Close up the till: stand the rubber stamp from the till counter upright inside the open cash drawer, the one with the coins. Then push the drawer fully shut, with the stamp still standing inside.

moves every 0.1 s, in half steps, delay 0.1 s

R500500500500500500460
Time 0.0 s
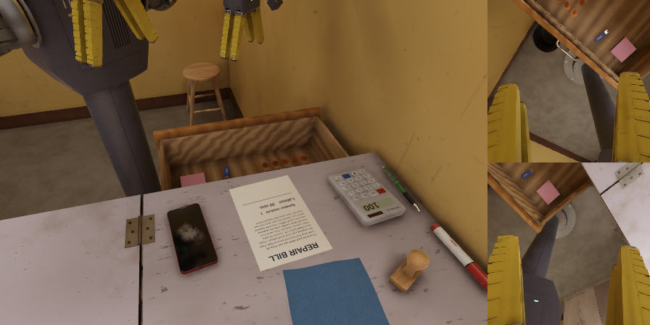C543 R444555385500600500450500414110e400508312 L502578444500600500450500414110e521481519

R516506490498500498460 L500486502e500502510
R540514476496500494460 L500462504e500508526
R560522464494500490460 L500440506e492502536
R574528458494500486465 L500426508e478488536
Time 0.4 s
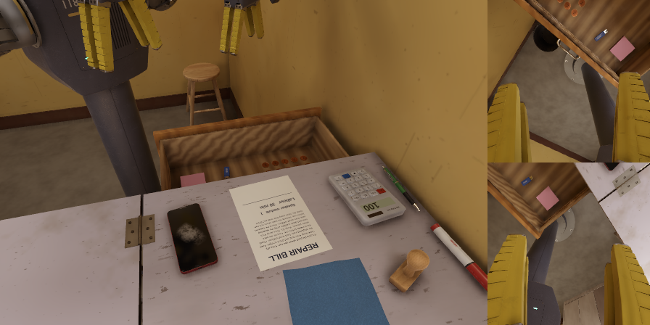C543 R449557382503600499450500414091e400508311 L502573444500600500450500413110e521481521

R582532450492500484500 L500420510
R592534444490500484500 L500418510
R598536442490500482500 L500420510
R600536442490498482500 L500420510
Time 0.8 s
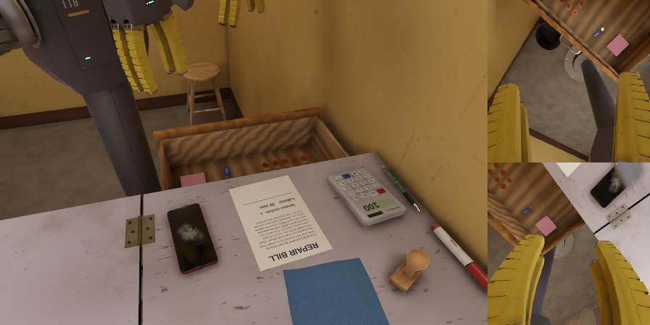C543 R467564371512599493450500414063e402511311 L502557446500600499450500414110e516478529

R600536442490498482500 L502418508
R598536442490500482500 L502420508e472480518
R598536442490500480500 L500420510
R600536442488498480500 L500420508
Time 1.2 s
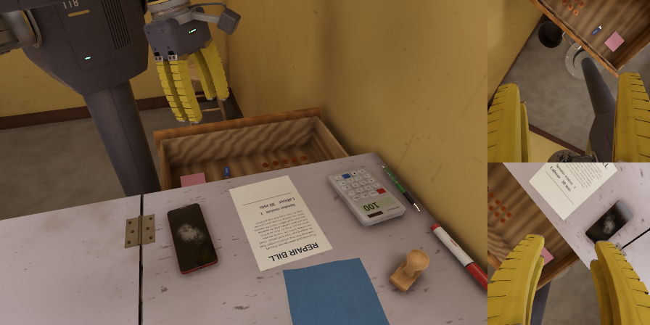C543 R487572359524596487450501413063e406516311 L502540448500600499450500414110e509473534

R600536442488498480500e532540504 L500428508
R600536442490500482500e532546504 L500442506
R598536440490500482500 L500464504
R600536442490500480500 L500484502
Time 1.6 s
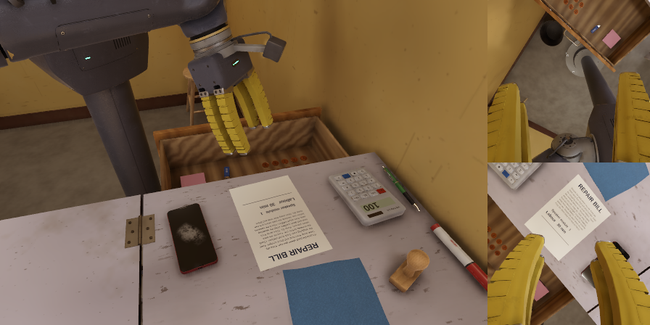C543 R507579347535592481451500413063e413524312 L502526450500600500450500414110e503469536

R600536442490500480500
R598536442490500482500
R598536442488500482500
R598536444488498480500e540556520
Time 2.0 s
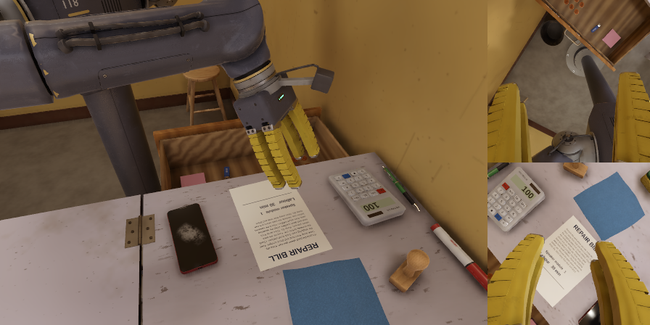C543 R527587334545586475451500413063e420532314 L502525450500600500450500414110e502468536

R600536444490498480500e542562522
R600536442490500480500
R594532446490500482500
R586530452490498484500
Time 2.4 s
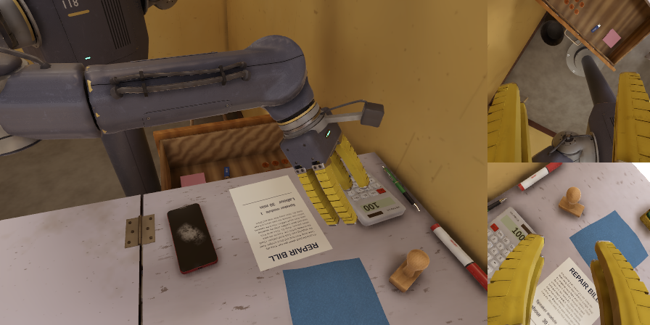C543 R548594322555578469451500413063e430544320 L502525450500600500450500414110e502468536

R576526456492500484500
R566524462492500486500
R546516474494500490500
R522506488
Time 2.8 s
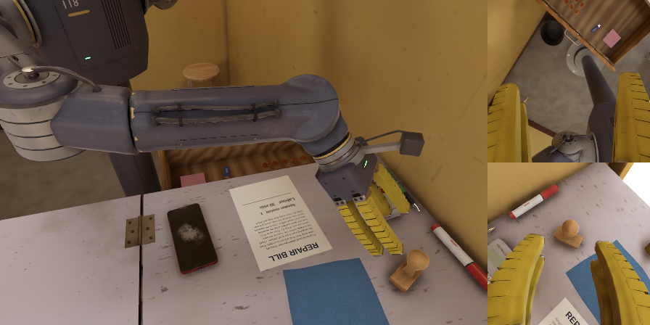C543 R562600314562571466452500412063e439552327 L502525450500600500450500414110e502468536

hold
R500498500500500498500
R500500500500500498485
R508510494
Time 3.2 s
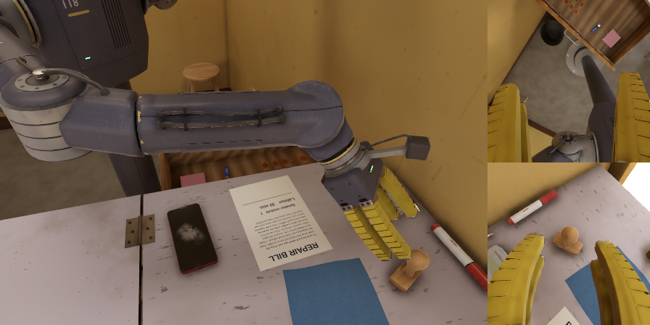C543 R564600313563570465452500412063e441554329 L502525450500600500450500414110e502468536

R522524488
R536538482
R542544478
R538542478
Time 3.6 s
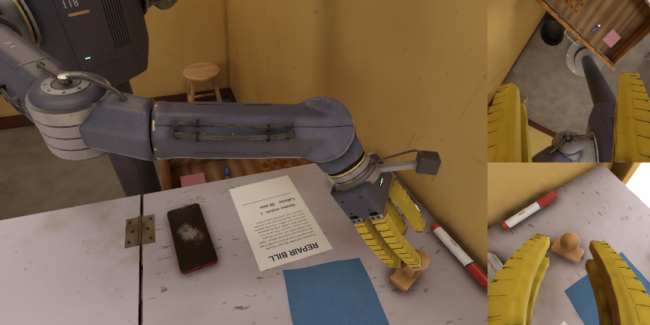C543 R569605310563570466452500412049e444557333 L502525450500600500450500414110e502468536

R534534480
R522524486
hold
R502502498
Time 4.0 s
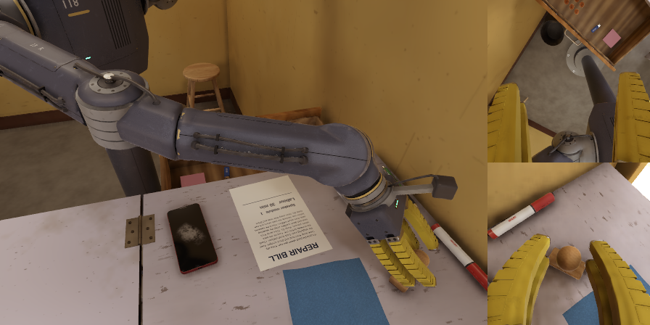C543 R575612306563570466452500412049e453562345 L502525450500600500450500414110e502468536

R500500500500500500460
R500500500500500500460
R500500500500500500460
hold
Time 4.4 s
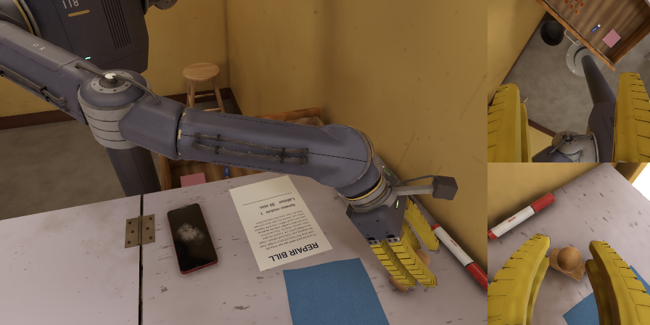C543 R575612306563569466452500412048e454562346 L502525450500600500450500414110e502468536

R500500500500500500460
R500500500500500500468
hold
hold
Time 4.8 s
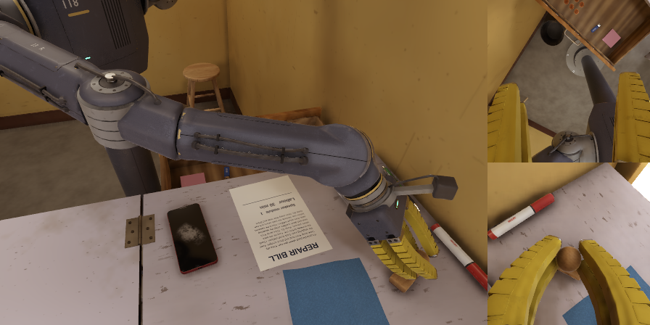C543 R575612306563569466452500412020e453562346 L502525450500600500450500414110e502468536

hold
R500488502
R498468504
R494446516
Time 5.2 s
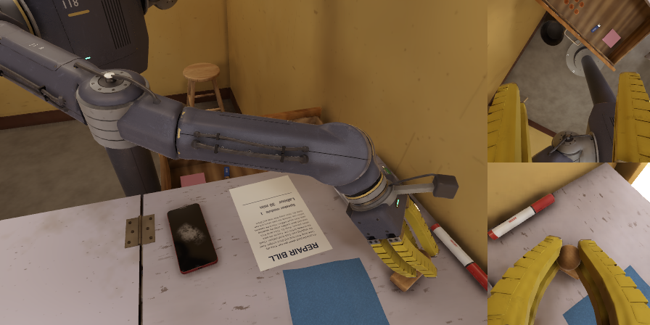C543 R575610307563569466452500412017e453562346 L502525450500600500450500414110e502468536

R488434536
R484436548e476462464
R484448548
R490468534
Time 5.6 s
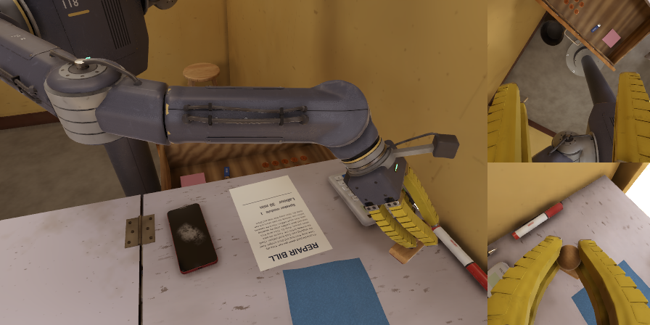C543 R572598314563569465452500412016e449554339 L502525450500600500450500414110e502468536

R496486516
hold
hold
R498500504
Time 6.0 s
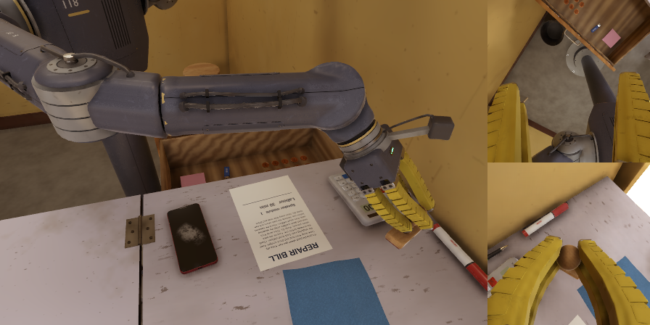C543 R571595317563569466452500412016e447552337 L502525450500600500450500414110e502468536

R490500528
R482498556
R474498584
R468500596
